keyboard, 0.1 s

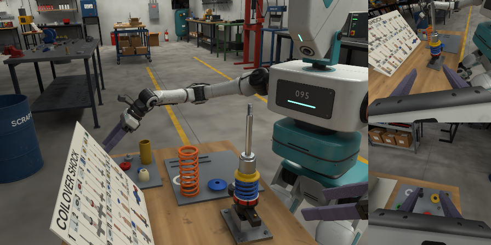R -334 509 1051, -69 69 -20, -27 1 96, 64. L 278 410 522, -55 57 61, 74 0 67, 88. Base. Camera 1357, -2 37 93, 100 4 0

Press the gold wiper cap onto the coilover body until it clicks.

R> a9 f16 w6 e1
